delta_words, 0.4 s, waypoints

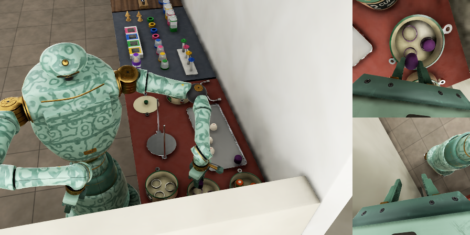R -389 1146 667, -34 94 3, 8 0 100, 53. L 121 1263 845, 1 100 0, -57 0 -82, 31. Base. Camera 2134, 1 71 70, 100 -2 0

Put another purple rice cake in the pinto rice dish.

R right 0 cw 1 L left 2 away 3 tipaway 0 close 1 B500500500
